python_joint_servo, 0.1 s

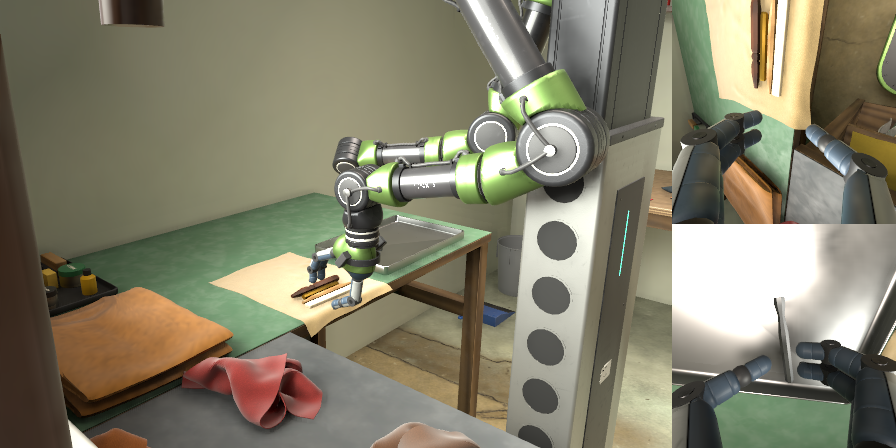R joints -22 9 75 -40 -89 -82, 503 -127 37, 0 0 -100, -27 96 0, 24, tips 0 -21 129, 12 20 130, -12 20 131. L joints 8 -42 121 0 -79 -8, 272 234 72, 64 0 -77, -77 1 -64, 48, tips 0 33 146, 12 -32 147, -12 -32 146. Torso joints 715. Base. Camera -468 974 534, 66 -68 -30, -72 -69 -1
right.servo_j([-0.380, 0.160, 1.311, -0.693, -1.559, -1.428])
right.gripper.move(0.024)
right.move_thumb(0.000, -0.021, 0.129)
right.move_index(0.012, 0.020, 0.130)
right.move_middle(-0.012, 0.020, 0.131)
left.servo_j([0.132, -0.738, 2.109, -0.001, -1.374, -0.139])
left.gripper.move(0.048)
left.move_thumb(0.000, 0.033, 0.146)
left.move_index(0.012, -0.032, 0.147)
left.move_middle(-0.012, -0.032, 0.146)
torso.move(0.715)
base.move(0.000, 0.000, 0.000)

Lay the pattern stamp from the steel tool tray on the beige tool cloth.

right.servo_j([-0.380, 0.171, 1.263, -0.694, -1.526, -1.412])
right.move_index(0.012, 0.019, 0.129)
right.move_middle(-0.012, 0.019, 0.130)
left.move_middle(-0.012, -0.032, 0.147)
